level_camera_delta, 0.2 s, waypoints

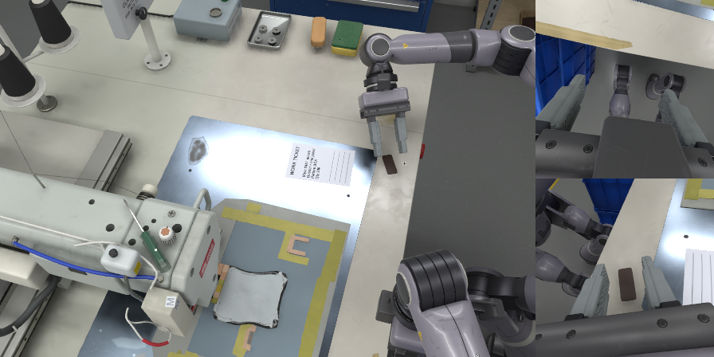R 199 888 637, 11 56 -82, -99 0 -13, 42. L 147 763 215, 0 100 0, 28 0 96, 94. Camera 936, -5 84 54, 100 7 0

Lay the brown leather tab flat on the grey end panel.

R503521496500498500500 L500500500
